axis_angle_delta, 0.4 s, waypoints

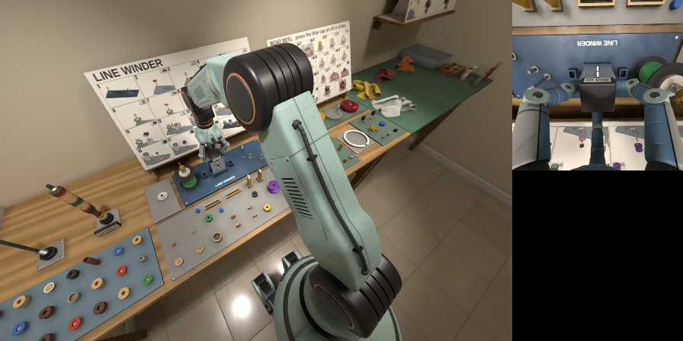R 552 54 121, 0 0 -100, 51 86 0, 53, tips 0 -36 146, 32 18 146, -27 15 145. Base. Camera 37 171 669, 50 -32 -80, -53 -85 0

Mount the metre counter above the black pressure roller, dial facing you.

position: 0.0 0.0 -0.1; rotation: 0.27 -0.94 0.20 0.1; gripper: 6.1; thumb: 0.0 -0.4 0.0; index: 0.4 0.3 0.0; middle: -0.4 0.2 0.0
